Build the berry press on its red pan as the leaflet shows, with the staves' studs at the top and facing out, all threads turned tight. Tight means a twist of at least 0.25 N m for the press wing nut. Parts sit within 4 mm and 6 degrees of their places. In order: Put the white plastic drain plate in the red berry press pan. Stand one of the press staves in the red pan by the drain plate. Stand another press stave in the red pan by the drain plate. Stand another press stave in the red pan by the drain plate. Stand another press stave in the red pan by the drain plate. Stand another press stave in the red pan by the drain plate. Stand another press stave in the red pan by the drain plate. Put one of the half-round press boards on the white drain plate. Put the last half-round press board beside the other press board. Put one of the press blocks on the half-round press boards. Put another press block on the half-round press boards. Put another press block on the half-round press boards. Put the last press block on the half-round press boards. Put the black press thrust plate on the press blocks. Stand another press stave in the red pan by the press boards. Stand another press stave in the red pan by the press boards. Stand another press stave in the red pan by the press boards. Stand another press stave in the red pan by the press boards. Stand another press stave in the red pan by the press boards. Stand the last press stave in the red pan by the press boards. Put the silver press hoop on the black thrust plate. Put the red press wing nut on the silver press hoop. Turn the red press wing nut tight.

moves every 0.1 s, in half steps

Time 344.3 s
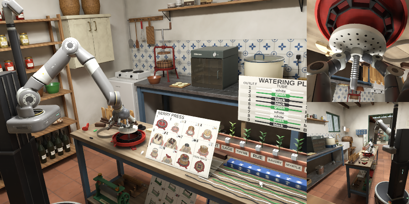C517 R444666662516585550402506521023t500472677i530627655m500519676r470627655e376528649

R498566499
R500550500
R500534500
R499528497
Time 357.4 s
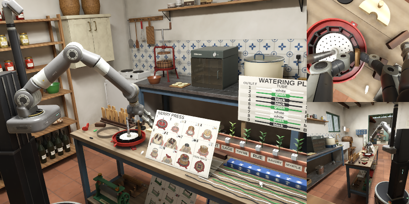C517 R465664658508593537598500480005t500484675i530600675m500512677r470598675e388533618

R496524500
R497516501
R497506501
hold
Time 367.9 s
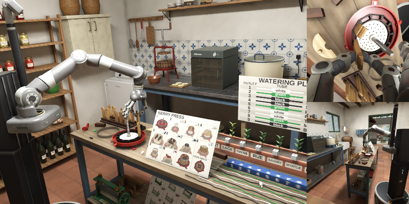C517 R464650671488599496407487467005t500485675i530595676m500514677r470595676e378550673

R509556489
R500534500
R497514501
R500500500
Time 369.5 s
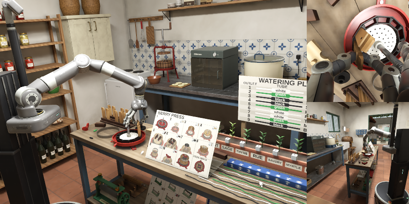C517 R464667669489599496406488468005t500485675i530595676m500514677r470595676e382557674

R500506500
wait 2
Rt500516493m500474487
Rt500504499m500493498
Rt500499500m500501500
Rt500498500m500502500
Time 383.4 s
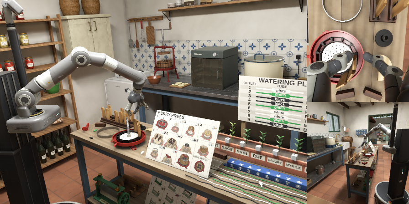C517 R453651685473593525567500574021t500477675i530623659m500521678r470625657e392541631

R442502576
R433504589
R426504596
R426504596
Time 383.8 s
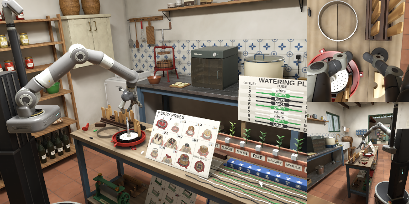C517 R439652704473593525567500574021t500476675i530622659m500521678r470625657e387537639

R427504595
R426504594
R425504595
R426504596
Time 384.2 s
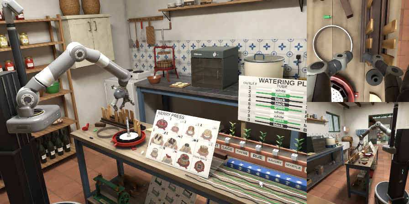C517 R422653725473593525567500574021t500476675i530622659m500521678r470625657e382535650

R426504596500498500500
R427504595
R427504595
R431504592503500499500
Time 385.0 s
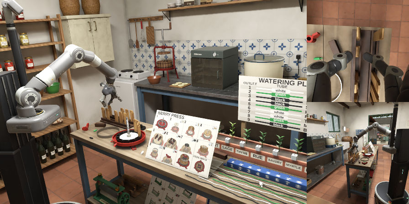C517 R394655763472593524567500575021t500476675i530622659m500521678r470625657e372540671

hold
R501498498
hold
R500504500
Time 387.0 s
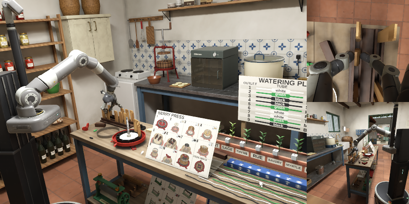C517 R394671763472593525566499575010t500481676i530621660m500515678r470625657e376549675

Rt500501500m500499500
Rt500509496i500501499m500486494r500498501
Rt500518491i500498502m500472485r500495504
Rt500525487i500494505m500463477r500493506
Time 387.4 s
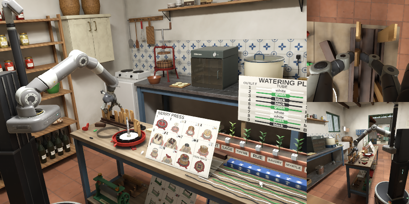C517 R394671763472593525566499575006t500483675i530620661m500513677r470622659e376549675

Ri500492506m500464479r500492506
R498500499505502496500i500492506r500492506
R498498499508506493500i500494505r500492506
R499490497i500493504m500464479r500492505
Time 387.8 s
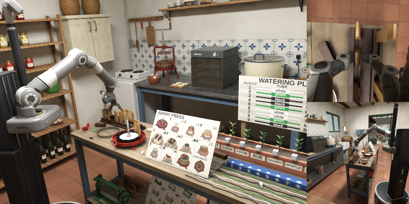C517 R394671763475592529568495573005t500484675i530611668m500512677r470612667e376547673

R501484498i500496503r500492505
R500482500r500492505
R498480499r500492505
R498480499r500492504
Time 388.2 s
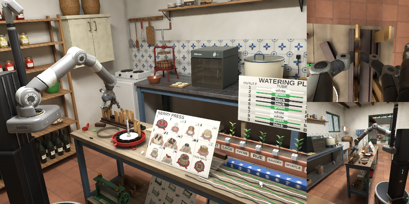C517 R394667763476592530568495573005t500484675i530607671m500512677r470602673e375544672

R500480500
R502472496
R501460489500498500500r500497501
R506456469500494500500
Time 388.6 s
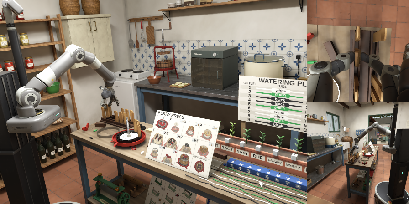C517 R394660761475592529567494574005t500484675i530608671m500512677r470596676e374540670

R511462447500492500500
R516478425499490502500
R521490409499486502500
R531496398497482501500
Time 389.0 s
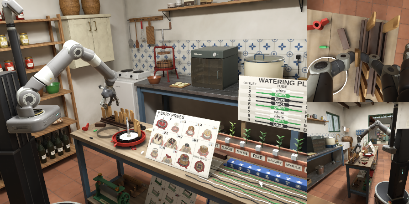C517 R398655743473592527560494580005t500484674i530608671m500512677r470595676e375533659

R540496390496480503500
R549496390496480503500
R557496392496480503500
R566496397496480503500
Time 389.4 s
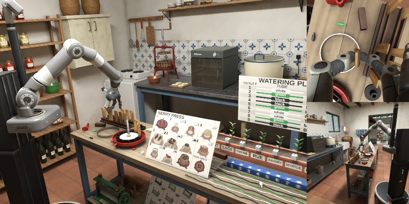C517 R409654719468593521547496588005t500484674i530608671m500512677r470595676e380530646

R572496403496480503500
R578496408496480503500
R585498412497482501500
R593498419497482501500
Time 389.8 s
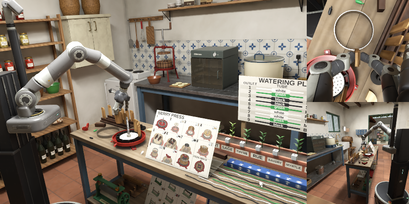C517 R427653699465593515534498594005t500484674i530608671m500512677r470595676e386534637

R593496426497482501500
R587498438497484501500
R575500450496486500500
R560504467497488501500
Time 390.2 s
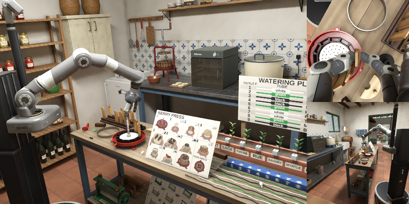C517 R445653686463592509522499597005t500484674i530608671m500512677r470595676e393544634

R542512477498492499500
R524524486
R510530494498498499500
R503522499
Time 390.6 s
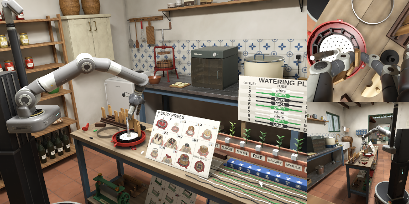C517 R450658683462592507519500598005t500484674i530608671m500512677r470595676e397551635

hold
hold
hold
R500510500501504498500
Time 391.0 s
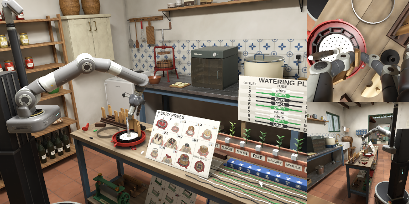C517 R450658683463593507519500598005t500484674i530608671m500512677r470595676e397552636

R499520502501506498500
R498522499
R498522499
R499524497
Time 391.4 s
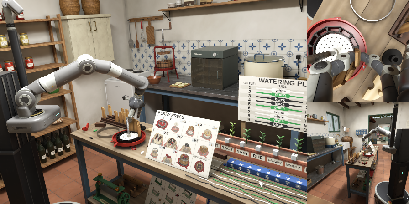C517 R449663683464593508522500598005t500484674i530608671m500512677r470595676e398553635

R498524495
R498514495
hold
hold
Rt500518492m500472485
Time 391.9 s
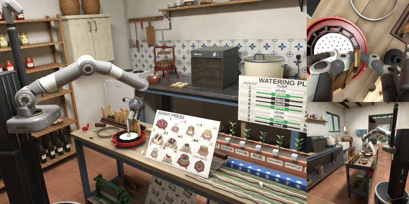C517 R449666682464593508522500598006t500484675i530608671m500513677r470595676e399555635

Rt500506498m500490496
Rt500499500m500501500
Rt500498500m500502500
Rt500497500m500502500
Rt500496500m500503500
hold
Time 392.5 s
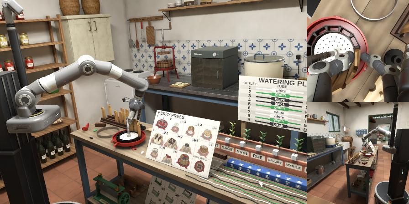C517 R449666682464593508522500598012t500480675i530608671m500516678r470595676e398555635

Ri500504497m500504500r500507497
Ri500508495m500504500r500518490
Rt500499500i500506496r500520488
Rt500498500i500511491r500516489
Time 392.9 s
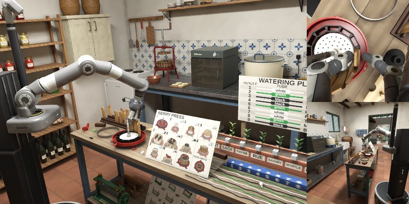C517 R449666682464593508522500598019t500478675i530612667m500520678r470610668e398555635

Rt500498501i500509492r500513490
R501496498i500509492r500509493
R500476500i500506495m500501500r500506495
R500454500i500504497
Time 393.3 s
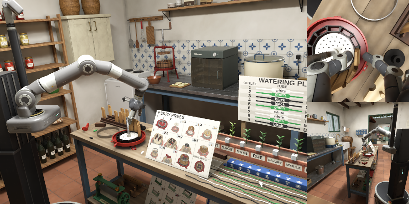C517 R449664682464593508522500598021t500476676i530623658m500521678r470623658e398553635

R500440500r500502499
R496440503
R491454516500502500500
R483472532499504502500
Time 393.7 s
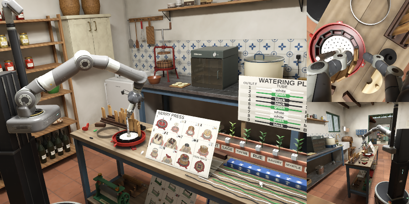C517 R449653683464593509522500598022t500476676i530625657m500522678r470625657e395546634

R475488546499506502500
R469498556500508500500
R459502575500510500500
R450504596500514500500
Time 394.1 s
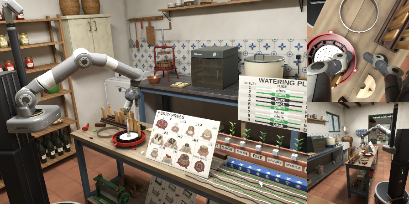C517 R442651697464593510528500596022t500476676i530625657m500522678r470625657e392544640

R443506608500516500500
R441504611502516501500
R438504612503516499500
R438506612501516498500
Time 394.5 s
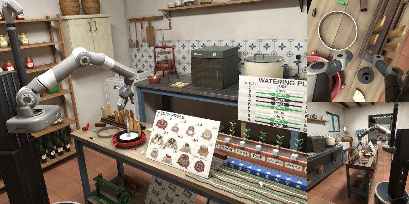C517 R429652722466593515540500592022t500476676i530625657m500522678r470625657e388544651

R438504612501516498500
R439504610503516499500
R441504611503516499500
R441504611503516499500
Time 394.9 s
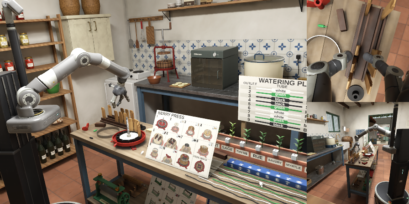C517 R415653747468593519551500586022t500476676i530625657m500522678r470625657e383546664

R440506613503516499500
R441504611503516499500
R442504610501516498500
R446504603501514498500
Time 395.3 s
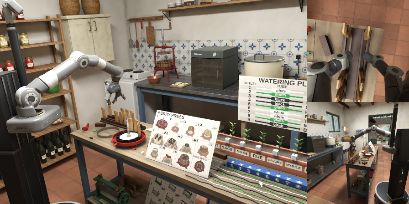C517 R402654772471593522561500579022t500476676i530625657m500522678r470625657e375553678

R456504581503512499500
R473502554503508499500
R488498525
hold
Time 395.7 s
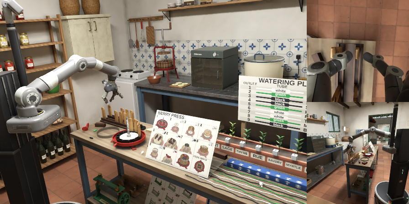C517 R395655785472593524566500575022t500476676i530625657m500522678r470625657e370558686

hold
hold
hold
R500524500
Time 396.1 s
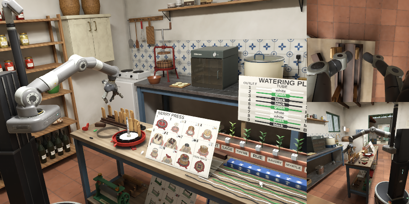C517 R395655785473593525566499575022t500476676i530625657m500522678r470625657e371558686

R500548500501502503500
R500556500
R503550499
R501544498
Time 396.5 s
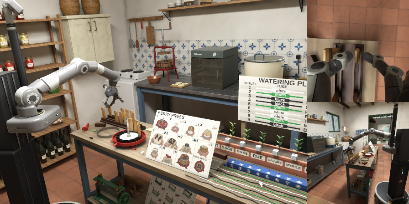C517 R395665785471592525567500575022t500476676i530625657m500522678r470625657e372564687

R500536500
R500520500
R498506499
hold
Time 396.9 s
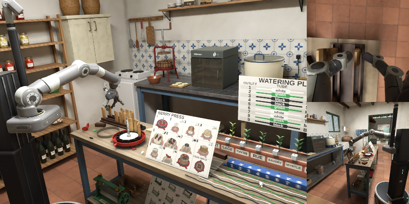C517 R395671785471592525567500575022t500476676i530625657m500522678r470625657e373567688

hold
Rt500505500m500497501
Rm500496501
Rt500506500m500495500
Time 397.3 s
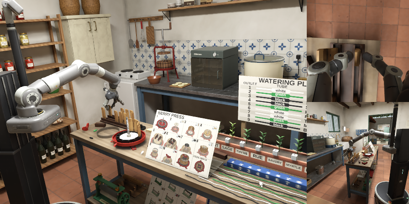C517 R395671785472592525567500575017t500479676i530625657m500520679r470625657e373567688

Rt500506500m500494500
Rt500505500m500494500
Rt500505500m500494500
Rt500505498i500499501m500492497r500499501
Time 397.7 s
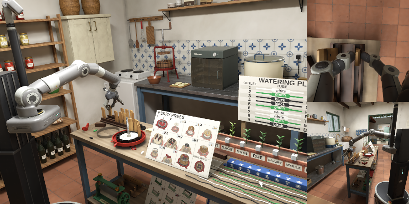C517 R395671785472592525567500575008t500483677i530625657m500515679r470625657e373567688

Rt500514493i500496503m500477488r500496504
Rt500523488i500493506m500465479r500493506
Rt500525486i500493506m500462477r500491507
Rt500525487i500492506r500491507
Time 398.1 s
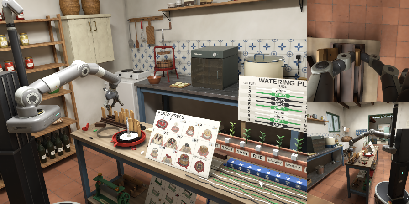C517 R395671785472592525567500575005t500485675i530620661m500514678r470618663e373567688

R501500498505502496500i500492506m500462478r500494504
R499498497508504493500i500492506r500497502
R499490497506504494500i500492505
R498484499
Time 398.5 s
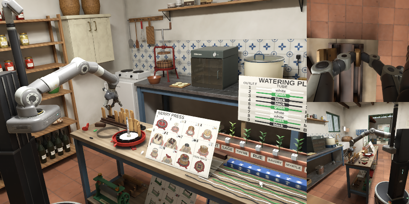C517 R395670785476592530568495573005t500485675i530609669m500514678r470606672e373562685

R498482499
R500480500i500494503r500502498
R501482498i500493504
R499482497
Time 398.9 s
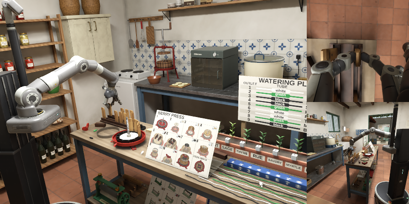C517 R395667785476592530568494573005t500485675i530602673m500514678r470603673e372559685

R500476491500498500500i500495502
R501470482500494500500
R504476468500492500500
R505486453499490502500i500498501
